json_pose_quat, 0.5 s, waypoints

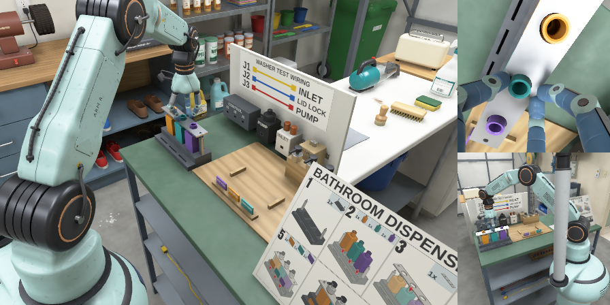R 547 226 135, -2 0 -100, 97 -24 -2, 23, tips 0 -37 148, 8 8 148, -7 8 148. Base. Camera -121 -491 679, 63 51 -59, 63 -78 1
{"arm": {"position": [0.547, 0.226, 0.135], "rotation": [0.005, -0.788, -0.615, 0.006], "gripper": 0.023, "thumb": [0.000, -0.037, 0.148], "index": [0.008, 0.008, 0.148], "middle": [-0.007, 0.008, 0.148]}, "base": [0.000, 0.000, 0.000]}

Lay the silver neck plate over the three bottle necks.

{"arm": {"position": [0.547, 0.226, 0.124], "gripper": 0.008, "thumb": [0.000, -0.011, 0.138], "index": [0.004, -0.008, 0.141], "middle": [-0.005, -0.008, 0.143]}}
